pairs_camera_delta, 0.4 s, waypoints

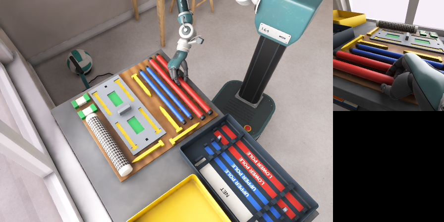R 71 -140 1206, 25 86 45, -81 44 -39, 11, tips 15 28 124, 15 65 126, 6 44 74, -10 40 66, -22 39 59. Base. Camera 1005, -3 -50 -87

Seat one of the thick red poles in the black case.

position x=-1 y=-7 z=-14 grip=-11 thumb thumb_x=+1 thumb_y=+12 thumb_z=-3 index index_x=+2 index_y=-14 index_z=-4 middle middle_x=+0 middle_y=+0 middle_z=-5 ring ring_x=+0 ring_y=+0 ring_z=-5 little little_x=+1 little_y=+1 little_z=-4 | base forward=+0 left=+0 turn_left=+0.0
